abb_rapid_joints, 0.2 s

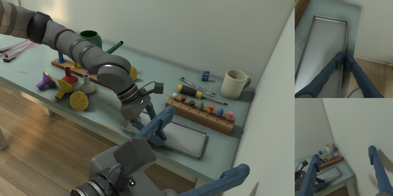R joints 15 76 -28 137 6 -39 -91, 555 -266 1096, 94 33 -11, 33 -94 -4, 124. L joints 59 24 -78 90 -148 59 6, 623 -39 824, 44 -46 -77, -72 -69 0, 2. Camera 380 -441 1359, 33 71 -63, 93 -37 7
T_ROB_R: MoveAbsJ [14.7,75.8,-27.6,137.1,5.9,-38.7,-90.8], vmax, fine, tool0;
T_ROB_R: g_MoveTo 124.0;
T_ROB_L: MoveAbsJ [58.8,23.7,-78.2,89.6,-147.9,59.4,6.4], vmax, fine, tool0;
T_ROB_L: g_MoveTo 1.7;

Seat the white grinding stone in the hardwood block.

T_ROB_R: MoveAbsJ [14.7,75.9,-27.5,137.0,5.8,-38.4,-90.8], vmax, fine, tool0;
T_ROB_L: MoveAbsJ [60.0,18.2,-77.9,81.9,-147.2,58.3,5.2], vmax, fine, tool0;
T_ROB_L: g_MoveTo 0.0;
